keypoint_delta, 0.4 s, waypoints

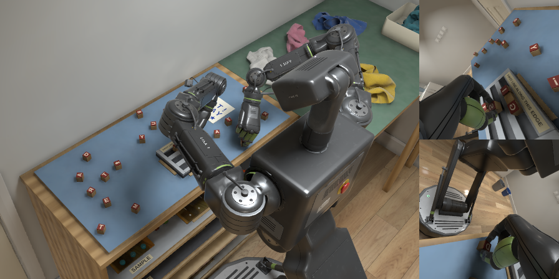R 191 1165 1098, -24 97 -2, 8 0 -100, 7, tips 15 31 124, 16 60 125, 7 45 62, -10 43 56, -22 42 51. L 0 1136 1038, 6 98 -18, 70 9 71, 6, tips 15 -32 124, 15 -61 125, 7 -45 63, -10 -43 56, -22 -42 51. Base. Camera 1203, 4 73 68, 100 -6 0

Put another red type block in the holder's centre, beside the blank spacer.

R500500500500501494499501508t501514495i502486495r499500500l500500500 L499514500497500496505501505t501487496i503513495m500500500r500501500l500500500 B500500500
